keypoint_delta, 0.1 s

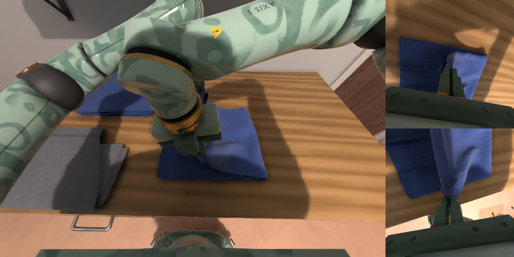R 14 289 146, 24 97 1, 97 -24 1, 7. L 25 291 366, 23 97 9, 97 -23 -1, 3. Base. Head 0 54. Camera 1210, 0 81 58, 100 0 0

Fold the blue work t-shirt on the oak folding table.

R484518500509500499517495499 L481519500510496499519496499 B500500500 E500499
